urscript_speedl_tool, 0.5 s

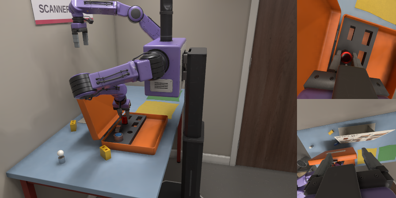R -409 158 1348, 0 100 0, 24 0 97, 94. L -160 571 1196, 6 93 37, 99 0 -17, 35. Base. Camera 1453, -1 36 93, 100 2 0

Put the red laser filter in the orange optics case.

speedl(in_tool([0.000, 0.000, 0.000, 0.00, 0.00, 0.00]), a=5) # right
rq_move(0) # right
speedl(in_tool([-0.009, 0.000, 0.022, 0.00, 0.00, 0.00]), a=5) # left
rq_move(185) # left
set_base([0.000, 0.000, 0.000])
